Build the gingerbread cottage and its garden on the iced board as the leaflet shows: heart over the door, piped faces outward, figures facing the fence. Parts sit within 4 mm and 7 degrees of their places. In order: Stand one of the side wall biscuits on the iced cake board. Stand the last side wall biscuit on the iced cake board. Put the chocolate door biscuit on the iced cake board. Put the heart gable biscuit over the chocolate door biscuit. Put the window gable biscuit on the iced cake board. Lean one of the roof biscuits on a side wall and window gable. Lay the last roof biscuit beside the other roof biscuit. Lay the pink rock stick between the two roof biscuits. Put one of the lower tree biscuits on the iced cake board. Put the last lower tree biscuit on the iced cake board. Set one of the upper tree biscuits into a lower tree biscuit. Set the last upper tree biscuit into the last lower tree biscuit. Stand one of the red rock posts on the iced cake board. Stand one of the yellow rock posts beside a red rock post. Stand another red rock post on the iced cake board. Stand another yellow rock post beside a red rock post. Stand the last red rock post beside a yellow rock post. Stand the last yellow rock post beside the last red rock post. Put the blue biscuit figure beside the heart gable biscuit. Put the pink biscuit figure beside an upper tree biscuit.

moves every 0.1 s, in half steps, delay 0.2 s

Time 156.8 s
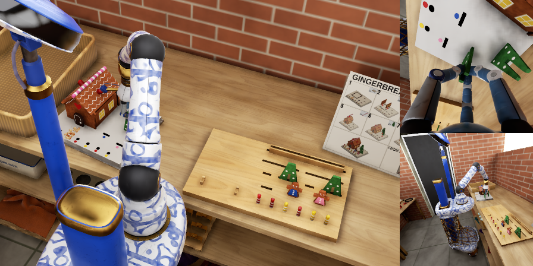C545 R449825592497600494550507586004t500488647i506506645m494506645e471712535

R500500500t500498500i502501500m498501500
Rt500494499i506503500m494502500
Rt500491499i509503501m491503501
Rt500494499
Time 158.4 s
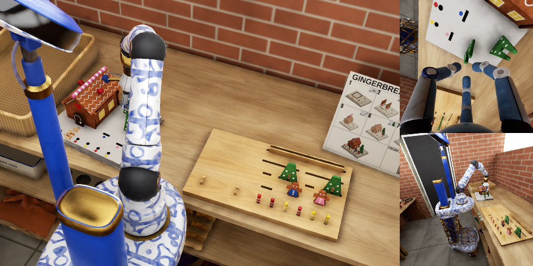C545 R454812590497600495552506585025t500480647i518510646m482511646e473704527

R596500462509532492500
R596504462508534491500
R596506462508534491500
R594508463506534489500
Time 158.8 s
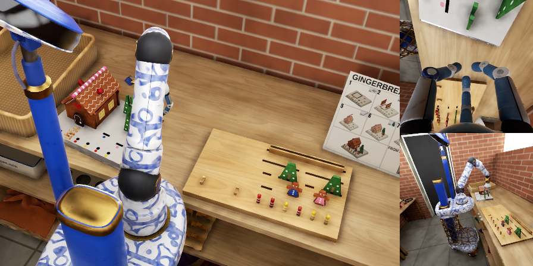C545 R475810582501600501569498573024t500481647i518510646m482510646e477697517

R593508462506534489500
R594508463507534488500
R593508465506534487500
R594508463504534488500e516500493
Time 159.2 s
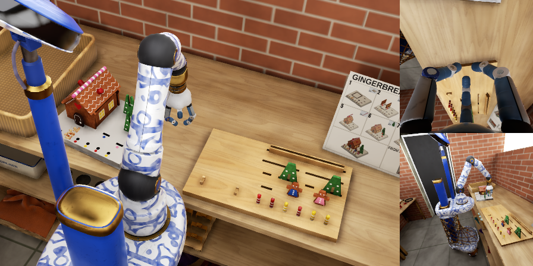C545 R496811573508599506585490552024t500481647i518510646m482510646e480694511

R594510463504534488500e518502497
R594510463504534485500e513504503
R593508465501534486500
R593508465501536486500
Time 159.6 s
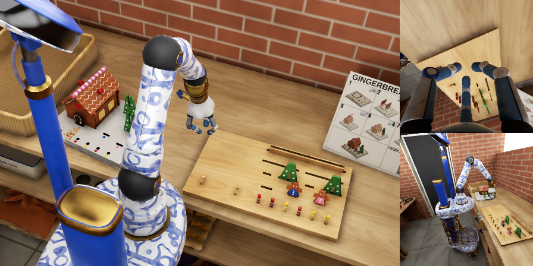C545 R517813565518598506594481528024t500481647i518510646m482510646e483694509

R596510464501534486500
R595510466501534486500
R592512466499534486500
R593514465499534486500
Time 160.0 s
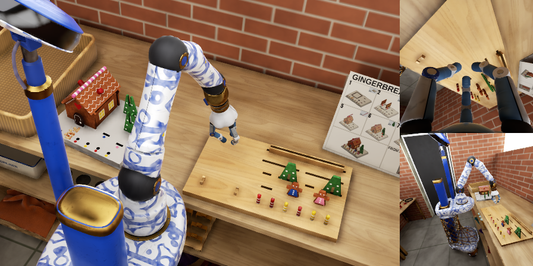C545 R538815557529596502596471502024t500481647i518510646m482510646e486696511

R595518466499532486500
R596522467497530487500
R585528471498522490500
R573532474498514493500
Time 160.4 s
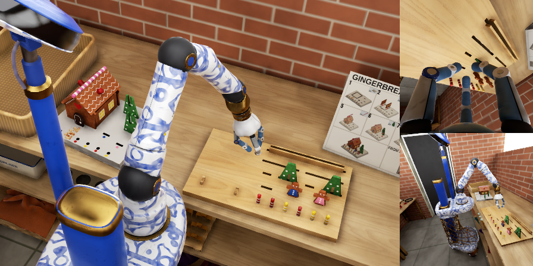C545 R558818548536593493590463479024t500481647i518510646m482510646e492701518

R552532480
R532532490500502497500
R515520497
hold
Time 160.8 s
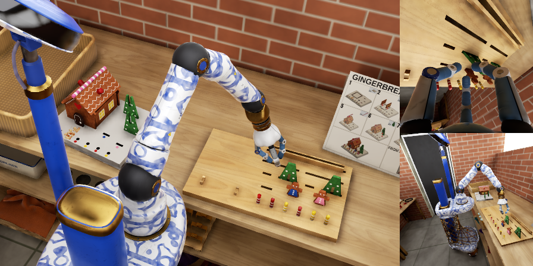C545 R574825542539591486585459469024t500481647i518510646m482510646e501709523

hold
hold
R500502503
R502504504498500499500
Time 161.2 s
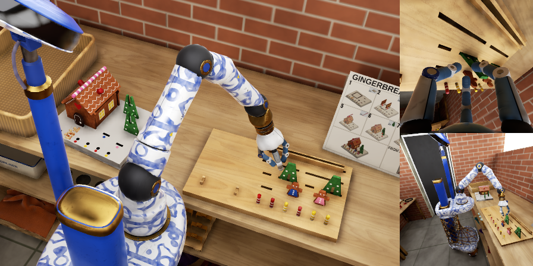C545 R576827542540591486585458468024t500481647i518510646m482510646e502711525

R506512502
R510522498
R511526496
R511526496
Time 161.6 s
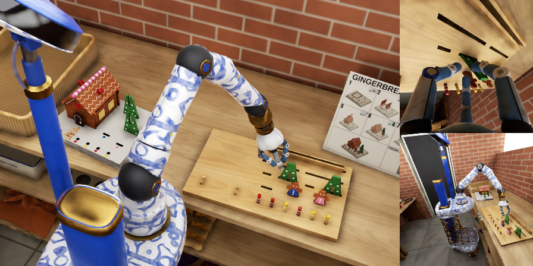C545 R577829542540590486585457469024t500481647i518510646m482510646e502712526

R511526496
R511524496
R510520498
R507514498
